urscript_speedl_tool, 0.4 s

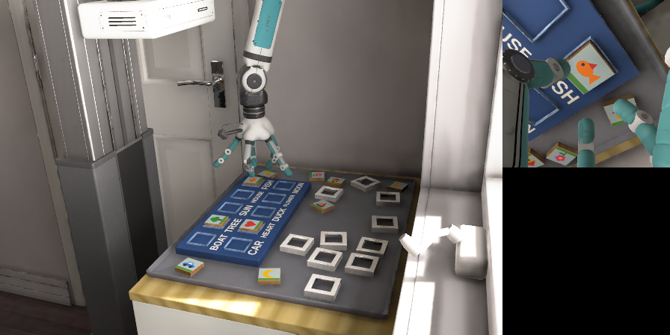R -15 542 1344, 0 100 0, 41 0 91, 57, tips 0 -37 147, 109 -35 133, 22 29 146, -21 29 146, -107 -35 135. Camera 612, -2 37 93, 100 6 0

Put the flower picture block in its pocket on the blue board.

speedl(in_tool([-0.166, 0.143, -0.014, 0.00, 0.00, 0.79]), a=5)
rq_move(163)
set_thumb([0.000, 0.000, 0.000])
set_index([-0.002, 0.000, 0.002])
set_middle([0.000, 0.000, 0.000])
set_ring([0.000, 0.000, 0.000])
set_little([-0.014, -0.006, -0.015])
